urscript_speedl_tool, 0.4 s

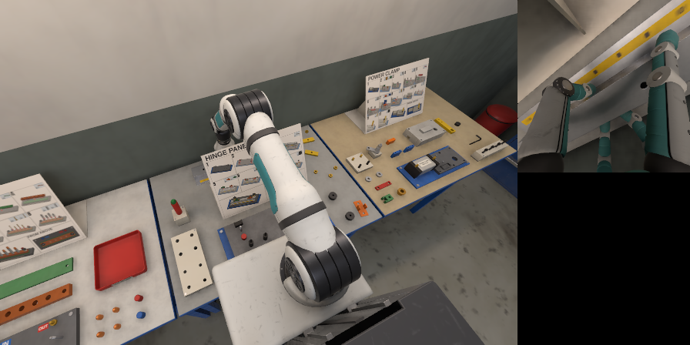R -150 899 684, 0 100 0, -42 0 91, 49, tips 0 -33 146, 104 -35 136, 17 28 146, -17 28 146, -108 -35 133. Base. Head -23 55. Camera 918, 0 82 57, 100 0 0

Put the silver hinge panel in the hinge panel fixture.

speedl(in_tool([-0.002, -0.006, -0.136, 0.00, 0.00, 0.00]), a=5)
rq_move(200)
set_thumb([0.000, 0.000, 0.000])
set_index([-0.008, 0.002, 0.005])
set_middle([0.004, -0.003, -0.001])
set_ring([-0.004, -0.002, 0.001])
set_little([0.011, 0.003, 0.009])
set_base([0.000, 0.000, 0.000])
set_head([0.00, 0.00])
